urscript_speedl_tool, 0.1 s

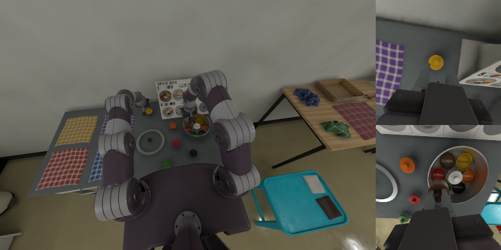R 7 714 486, -1 100 0, 93 1 38, 18. L -319 751 636, -5 90 44, 99 0 11, 40. Base. Head -10 58. Camera 1674, 0 85 53, 100 0 0

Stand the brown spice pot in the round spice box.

speedl(in_tool([0.131, 0.115, 0.014, 0.01, 0.04, -0.16]), a=5) # right
rq_move(224) # right
speedl(in_tool([0.000, 0.000, 0.000, 0.00, 0.00, 0.00]), a=5) # left
rq_move(147) # left
set_base([0.000, 0.000, 0.00])
set_head([0.00, 0.00])
